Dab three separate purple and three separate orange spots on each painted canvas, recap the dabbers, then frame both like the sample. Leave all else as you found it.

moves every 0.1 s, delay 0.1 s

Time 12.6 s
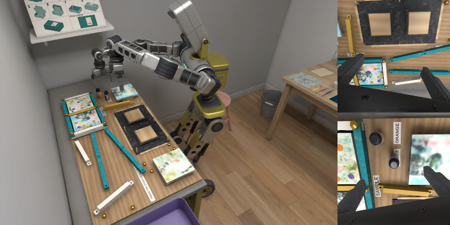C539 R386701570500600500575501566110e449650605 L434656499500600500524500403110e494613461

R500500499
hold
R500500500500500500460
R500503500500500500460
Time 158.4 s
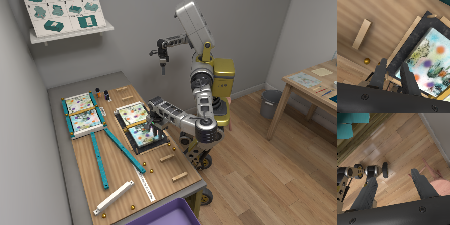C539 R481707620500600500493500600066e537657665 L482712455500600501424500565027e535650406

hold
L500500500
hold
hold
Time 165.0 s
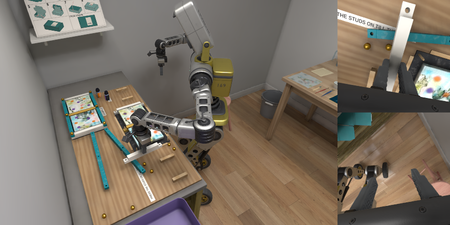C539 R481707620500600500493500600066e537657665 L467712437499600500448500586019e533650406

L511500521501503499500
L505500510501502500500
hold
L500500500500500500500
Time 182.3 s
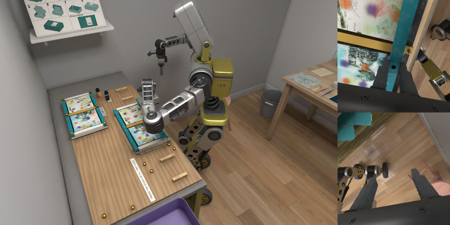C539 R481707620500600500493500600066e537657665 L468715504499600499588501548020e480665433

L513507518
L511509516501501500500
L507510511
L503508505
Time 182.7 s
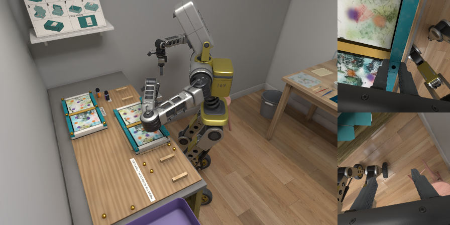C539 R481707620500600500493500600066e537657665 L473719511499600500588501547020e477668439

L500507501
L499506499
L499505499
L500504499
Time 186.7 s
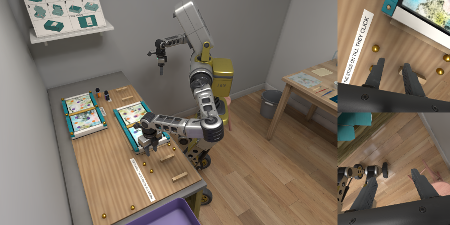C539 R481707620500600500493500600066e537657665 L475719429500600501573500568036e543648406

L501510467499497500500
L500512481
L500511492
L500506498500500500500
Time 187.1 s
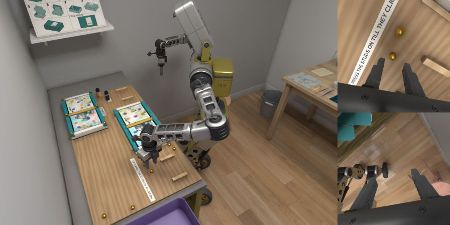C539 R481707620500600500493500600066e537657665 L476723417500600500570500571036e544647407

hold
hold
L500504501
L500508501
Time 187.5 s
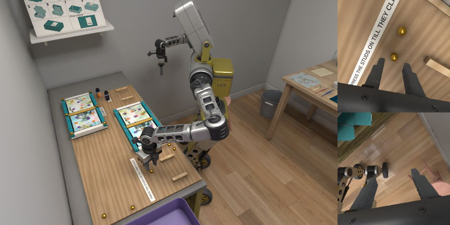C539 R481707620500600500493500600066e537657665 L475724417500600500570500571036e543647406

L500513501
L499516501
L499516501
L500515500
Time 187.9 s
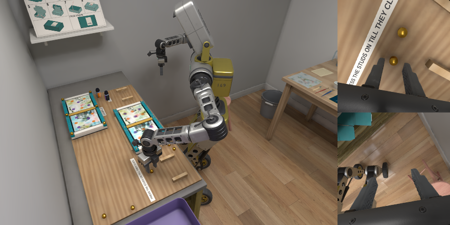C539 R481707620500600500493500600066e537657665 L475729417500600500570500571036e542648406

L500510500
L500505500
L500502500
hold
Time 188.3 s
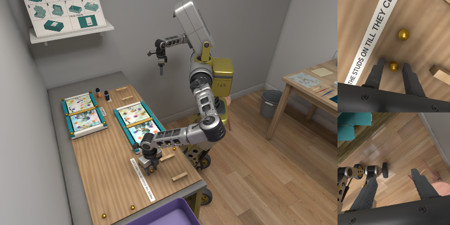C539 R481707620500600500493500600066e537657665 L475734417500600500570500571036e540648406

hold
L500500501500500499464
hold
L500500500
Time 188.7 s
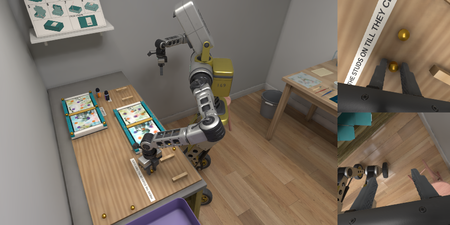C539 R481707620500600500493500600066e537657665 L475734418501600500570499571017e539648406

hold
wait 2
L500494500
L500486500
L499476501
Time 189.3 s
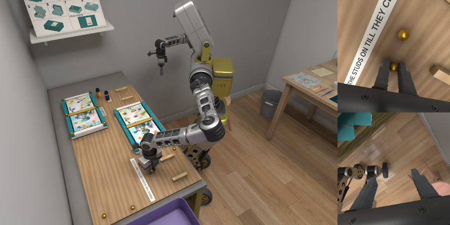C539 R481707620500600500493500600066e537657665 L475732417501600500570499571017e540648406

L497469504
L491472513
L483480524500501500500
L475489534499502500500
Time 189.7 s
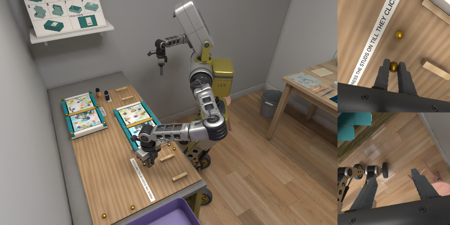C539 R481707620500600500493500600066e537657665 L473721422500600500570500571017e539648406

L471495540499502500500
L471497541500502500500
L473498538501502500500
L480499528501502500500
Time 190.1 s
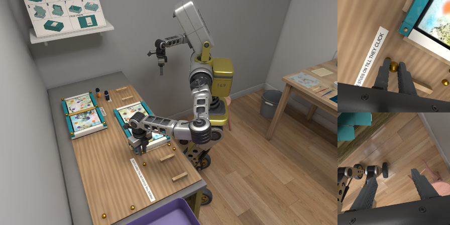C539 R481707620500600500493500600066e537657665 L460718438501600500573500569017e522655407

L487499518
L494499508
hold
hold
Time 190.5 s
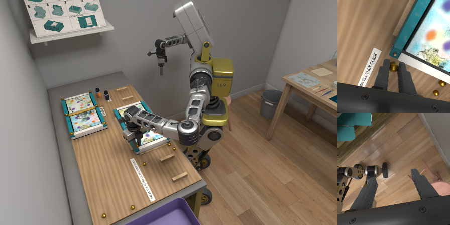C539 R481707620500600500493500600066e537657665 L455718445501600500574499568017e517656409

L499503502
L497506504
L496510505499500501500
L496512505
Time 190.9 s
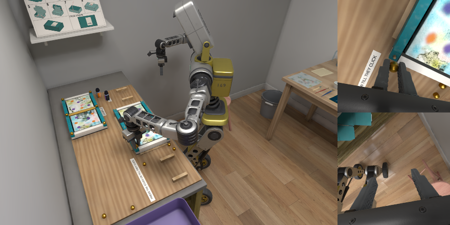C539 R481707620500600500493500600066e537657665 L454720446500600500574500568017e515657409

L498511504
L499509501
L500507500
L500504500
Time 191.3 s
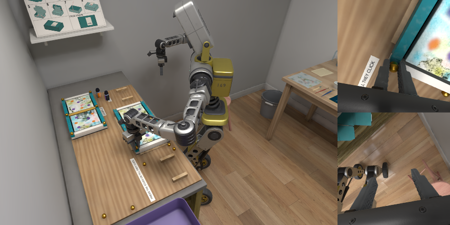C539 R481707620500600500493500600066e537657665 L453724447500600499574501568017e514658410

L500502500
hold
hold
L500501500500500500510
L500501500500500500506
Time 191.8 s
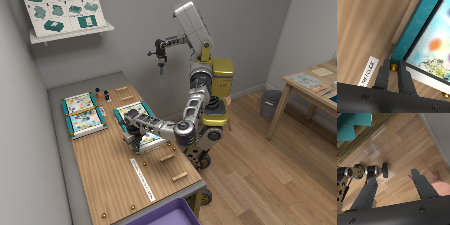C539 R481707620500600500493500600066e537657665 L453725447500600500574501568022e514659410

hold
hold
L500497500
L500493500
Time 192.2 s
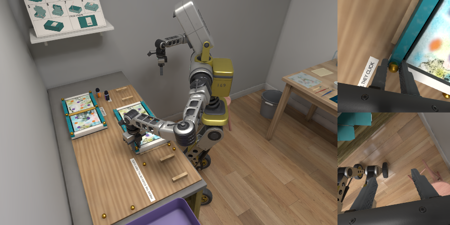C539 R481707620500600500493500600066e537657665 L453725447500600499574501568023e514658410

L500490499
L501489499
L501491500
hold
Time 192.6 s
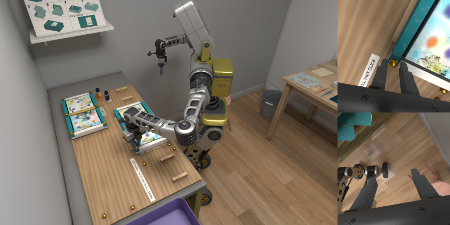C539 R481707620500600500493500600066e537657665 L454720447500600500574501568023e515658409

hold
L500500500500500500477
hold
hold
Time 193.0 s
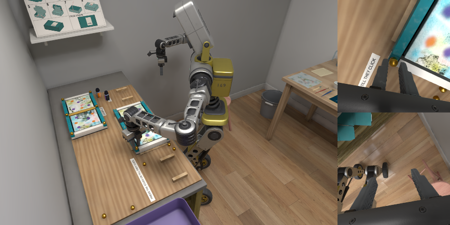C539 R481707620500600500493500600066e537657665 L454720447499600500574501568000e515658409

hold
L500501500
L500503500
L500506500
L500509500
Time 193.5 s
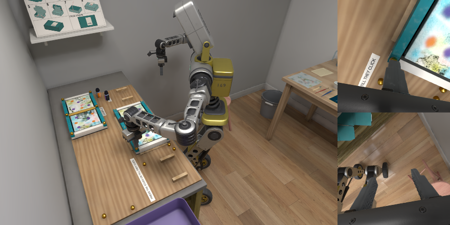C539 R481707620500600500493500600066e537657665 L454721447499600500574501568000e515658409

L500512500
L500516499
L500518499
L500519499
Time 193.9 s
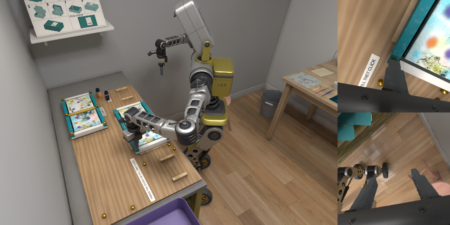C539 R482707620500600500493500600066e537657665 L454721447498600499574502568000e515658409

hold
hold
L500514500
L500509500
L500504500
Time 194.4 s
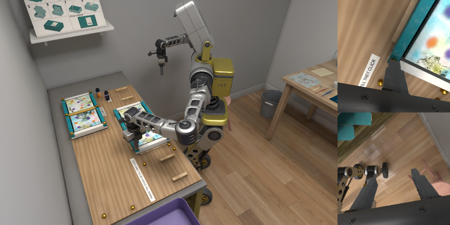C539 R481707620500600500493500600066e537657665 L454721447499600499574501568000e515658410

L500500500500500499526
L500499500500500500500
L500499500
hold
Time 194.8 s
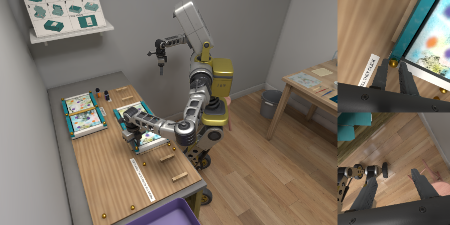C539 R481707620500600500493500600066e537657665 L454721447500600499574500568026e515658410

hold
L500504500
L500507500
L500509500
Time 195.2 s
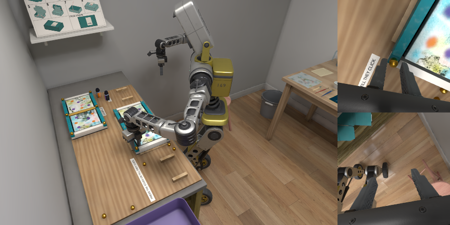C539 R481707620500600500493500600066e537657665 L454722447500600499574501568026e515658410

L500508500
L500505500
hold
hold
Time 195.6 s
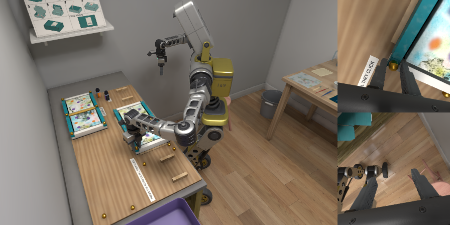C539 R481707620500600500493500600066e537657665 L454725447500600499574501568026e514659410

L500500500500500500474
hold
hold
hold
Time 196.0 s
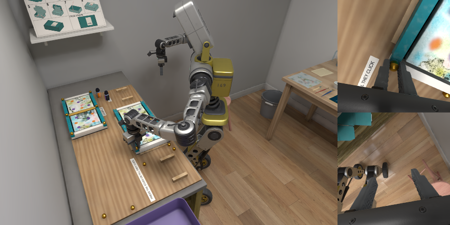C539 R481707620500600500493500600066e537657665 L454725447500600500574500568017e514659410

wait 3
L500499500
L500498500
hold
hold
L500498500500500500510
hold
hold
L500500500
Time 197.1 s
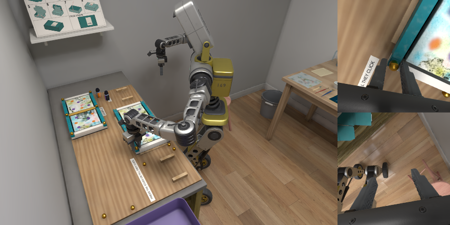C539 R481707620500600500493500600066e537657665 L454724447500600500574501568027e514658410

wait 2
L503500496500497500508
L507500489500493500500
L513500479500488500500
L518500471500483500500
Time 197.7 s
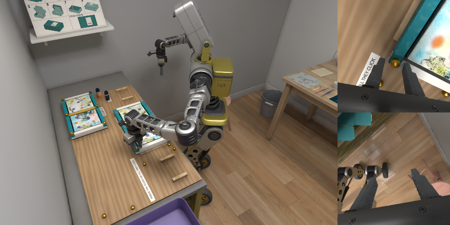C539 R481707620500600500493500600066e537657665 L456724444500600500568501573035e519657408

L520500467500481500500
L519500468500481500500
L514500477500486500500
L508500486500492500500e512497498
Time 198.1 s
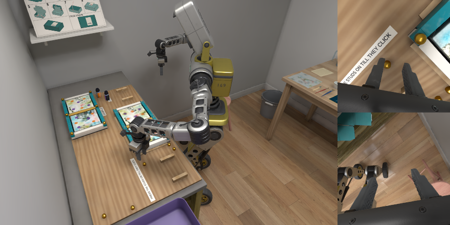C539 R481707620500600500493500600066e537657665 L464724430500600499546501589035e530651406

L504500493500496500500e505502498
hold
hold
hold
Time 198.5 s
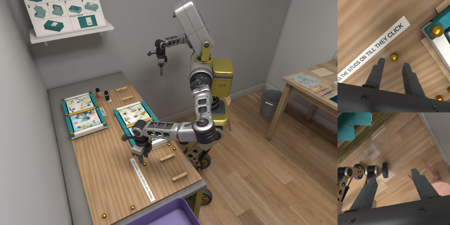C539 R481707620500600500493500600066e537657665 L465724428500600500541501591035e532651406

L500504501
L500508501
L499513501500500499500
L499516501
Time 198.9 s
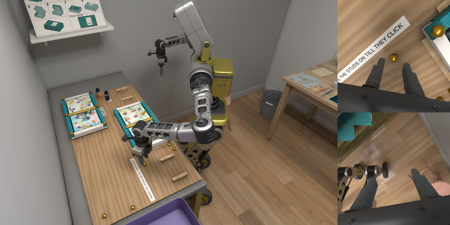C539 R481707620500600500493500600066e537657665 L466727428500600500541500591035e531652406

L499517501
L500514500
L500509500501500500500
L500506500
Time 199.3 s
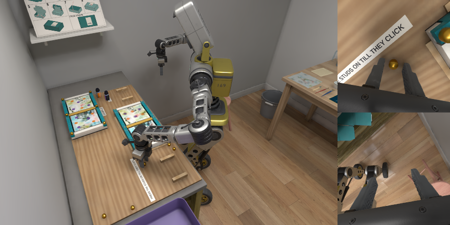C539 R481707620500600500493500600066e537657665 L465733428501600500541500591035e529653406

hold
hold
L500500500500500500465
hold
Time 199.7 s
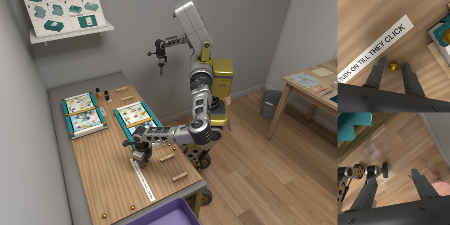C539 R481707620500600500493500600066e537657665 L465734428501600500541499591032e529653406

hold
hold
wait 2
L500494500
L500485500
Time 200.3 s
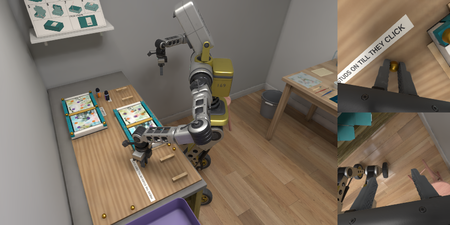C539 R481707620500600500493500600066e537657665 L465734428501600500541499591017e529653406

L500473501
L499465505500501500500
L498469515500503500500
L497479528500506500500
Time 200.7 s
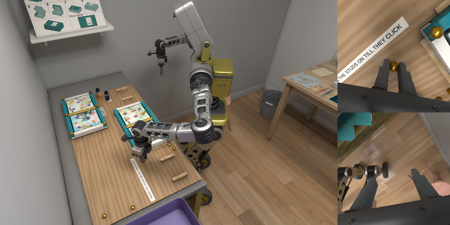C539 R481707620500600500493500600066e537657665 L465722430500600500542500591017e531652406

L495489542500509500500
L494496552500512500500
L494500555500513500500
L494501556500512500500
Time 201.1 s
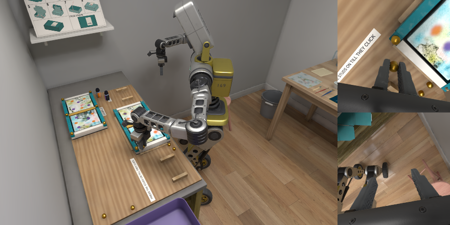C539 R481707620500600500493500600066e537657665 L463717449500600500555500583017e519656408

L494501556500512500500e456513516
L494500556500512500500e454512521
L493500556500512500500e453511526
L494500556500512499500e453510531
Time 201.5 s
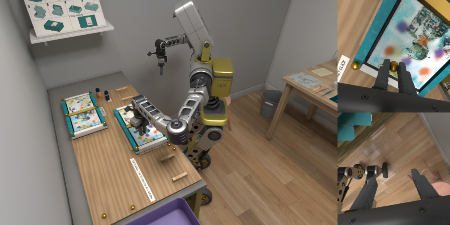C539 R481707620500600500493500600066e537657665 L460718474500600499570500572017e499662417

L494500555500512500500
L494500555501512500500
L493500555501512500500
L493500556500512500500
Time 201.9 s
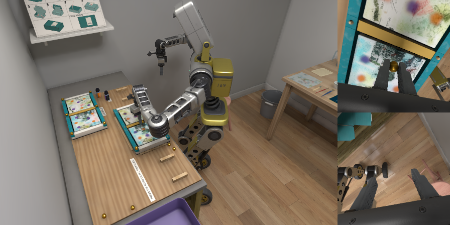C539 R481707620500600500493500600066e537657665 L457718495501600499580500559017e484665429

L494500556500513500500
L495500556501513500500
L494500556501512500500
L494500555500512501500
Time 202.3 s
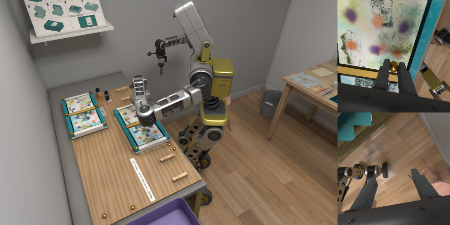C539 R481707620500600500493500600066e537657665 L454718523501600499591499541017e468668456

L494500554500512501500
L494500550501511500500
L496500537501508500500
L498500523501505500500
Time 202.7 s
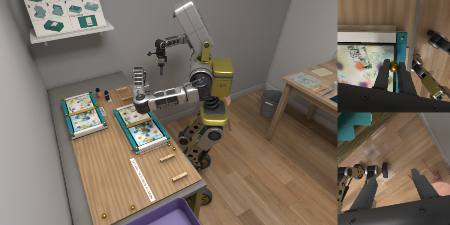C539 R481707620500600500493500600066e537657665 L451718546501600499597499525017e464667477

L498500511
hold
hold
hold
